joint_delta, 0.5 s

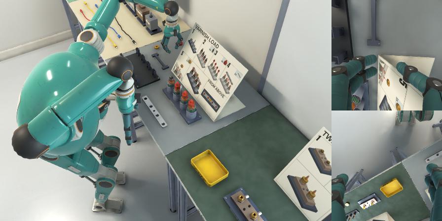R joints 37 136 25 106 -36 103 130, 328 -292 362, 0 0 -100, 0 100 0, 126, tips 0 -75 146, 12 74 147, -12 74 147. L joints 122 100 -92 107 -74 86 62, 464 387 133, 0 -1 -100, 87 49 0, 32, tips 0 25 145, 12 -24 147, -12 -24 147. Torso joints 386. Base. Camera 479 -905 1144, -4 65 -76, 100 1 -4

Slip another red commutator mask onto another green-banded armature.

R499500500500500500500500 L455509418277509443242505t500503500i500498500m500497500 B500500500
